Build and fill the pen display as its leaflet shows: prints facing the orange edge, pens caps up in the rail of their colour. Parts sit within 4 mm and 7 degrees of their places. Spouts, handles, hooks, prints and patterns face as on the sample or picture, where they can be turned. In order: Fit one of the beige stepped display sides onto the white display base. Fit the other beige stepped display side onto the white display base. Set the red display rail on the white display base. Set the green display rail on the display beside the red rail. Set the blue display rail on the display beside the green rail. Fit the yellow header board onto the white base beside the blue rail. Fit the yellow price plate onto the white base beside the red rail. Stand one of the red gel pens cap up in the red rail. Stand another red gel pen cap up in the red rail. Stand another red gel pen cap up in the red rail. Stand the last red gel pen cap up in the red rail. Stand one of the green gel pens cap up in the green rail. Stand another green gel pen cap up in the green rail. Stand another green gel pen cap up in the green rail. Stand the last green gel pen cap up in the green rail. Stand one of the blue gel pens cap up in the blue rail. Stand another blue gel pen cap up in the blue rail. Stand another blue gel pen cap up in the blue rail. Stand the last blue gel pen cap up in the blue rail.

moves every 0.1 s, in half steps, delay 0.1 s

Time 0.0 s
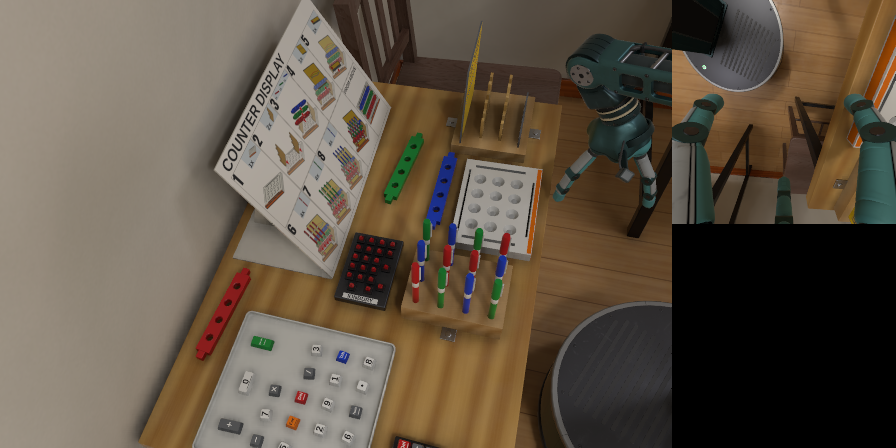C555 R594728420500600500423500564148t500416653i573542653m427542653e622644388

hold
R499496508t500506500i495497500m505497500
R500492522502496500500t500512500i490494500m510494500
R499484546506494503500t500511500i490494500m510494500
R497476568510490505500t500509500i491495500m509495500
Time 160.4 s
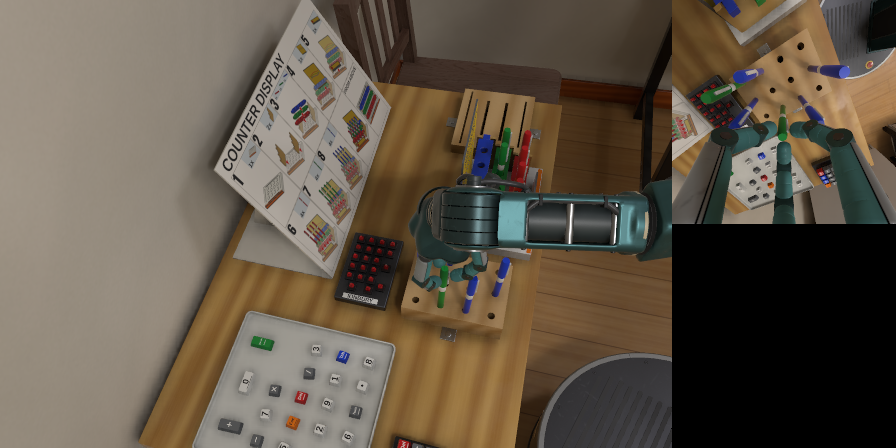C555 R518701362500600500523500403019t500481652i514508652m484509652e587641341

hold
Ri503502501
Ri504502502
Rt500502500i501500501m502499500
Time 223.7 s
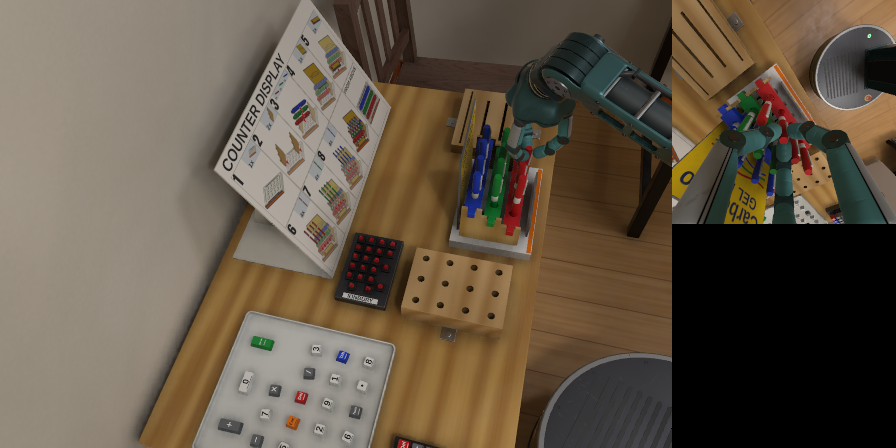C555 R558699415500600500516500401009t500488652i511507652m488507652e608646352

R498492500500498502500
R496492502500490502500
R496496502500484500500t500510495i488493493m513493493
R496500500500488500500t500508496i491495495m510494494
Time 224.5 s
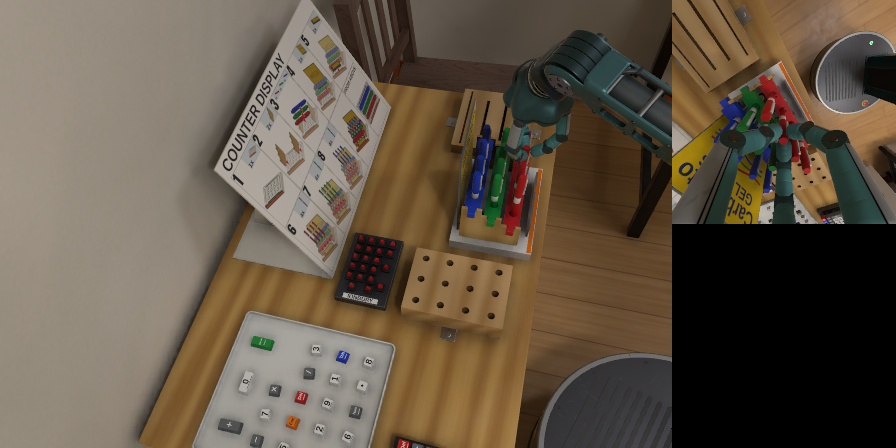C555 R557698415500600500523500403009t500488652i511506652m488507652e608646352

R500498500t500504498i495497497m506497497
Rt500501500i499500500m501500500
Rt500499500i501500500m499500500
Rt500499500i501501500m499501500
Rt500498499i502501499m498501499
R500496500t500498500i502501500
R500484500t500498500m498501500
R500472498t500498500m499500500
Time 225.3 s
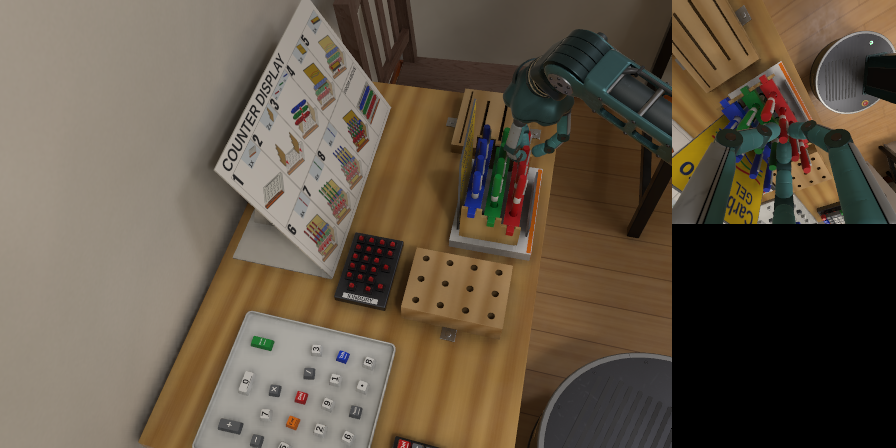C555 R557698415500600500523500403015t500485652i514508652m486508652e608646352

R499464492t500498500i501501500
R496460479
R493462453t500499500m500500501
R490466428
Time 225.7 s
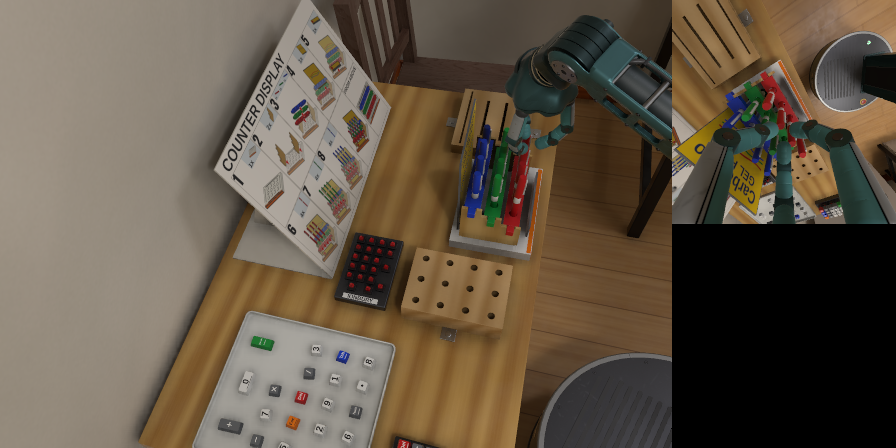C555 R556691414500600500523500403017t500483652i514508652m485509652e608646352

R487468410
R486466402i501500501
R486464400
R486464402
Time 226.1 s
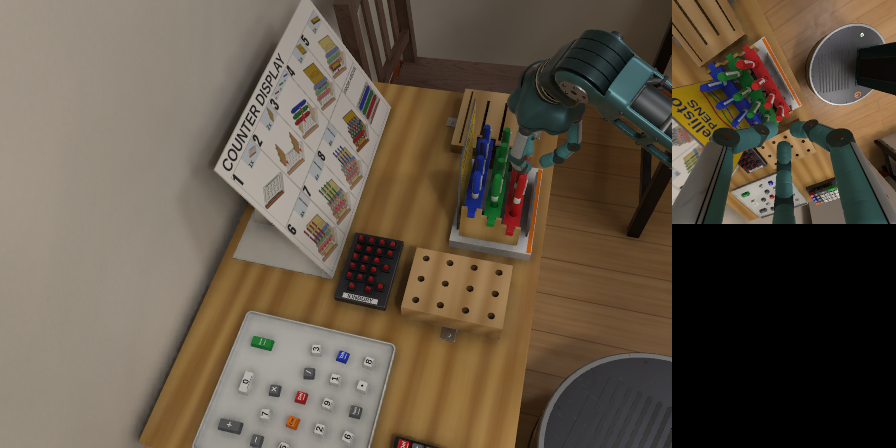C555 R553683394499600500523501403018t500483652i515509652m485509653e612647344

R486466406
R487470414
R489476432
R493484453
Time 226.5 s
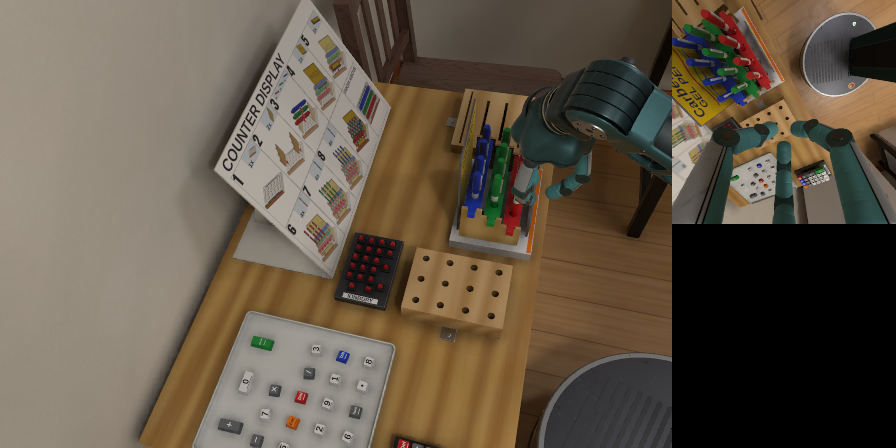C555 R550676375500600500523501403019t500483652i516509653m485509653e612647342

R496492477
hold
hold
hold
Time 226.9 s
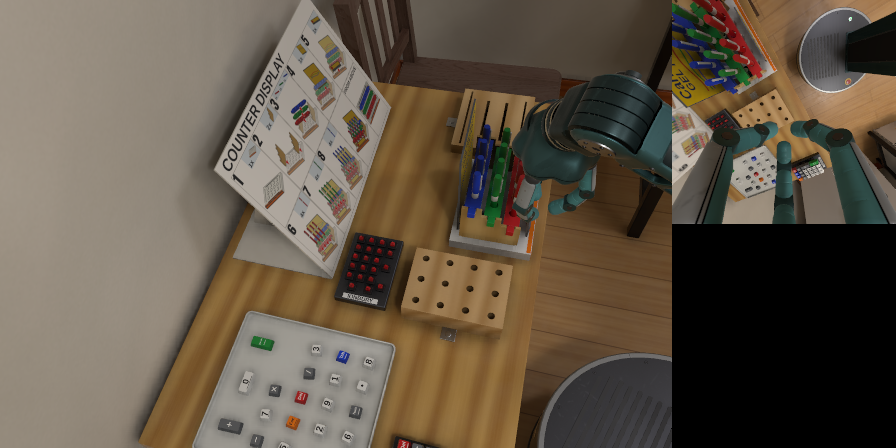C555 R550675371500600500523500403019t500483652i516509653m485509653e612647341

hold
hold
hold
hold
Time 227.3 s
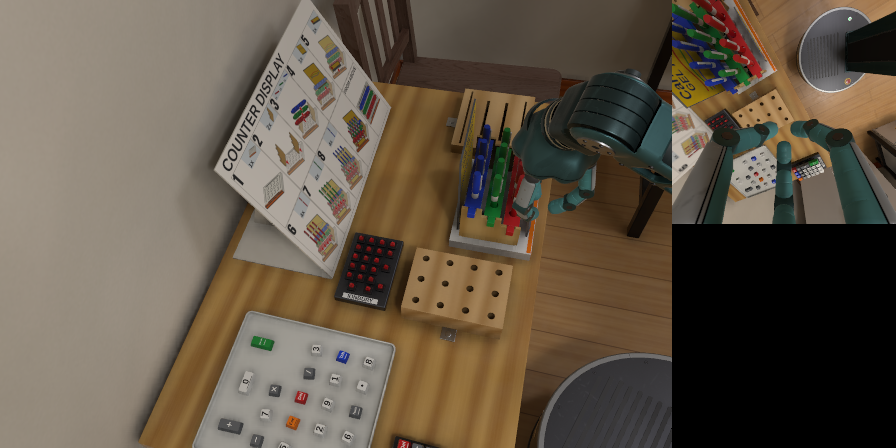C555 R550675371500600500523500403019t500483652i516509653m485509653e611647342

hold
hold
hold
hold
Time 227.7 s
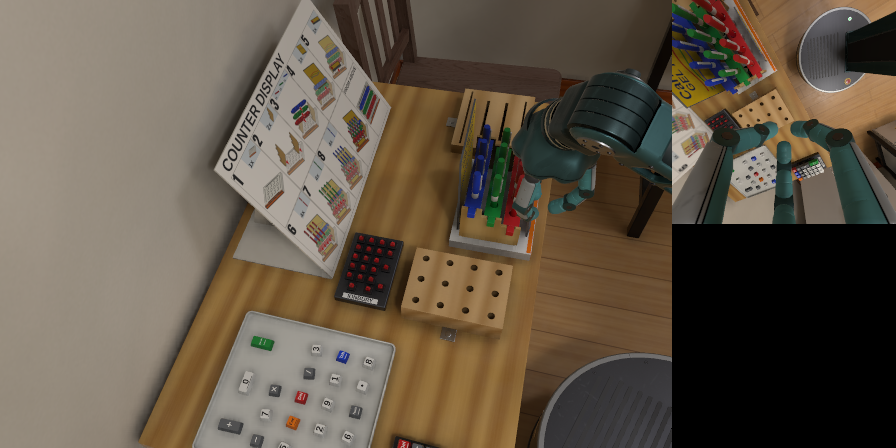C555 R550675371500600500523500403019t500483652i516509653m485509653e611647342

done
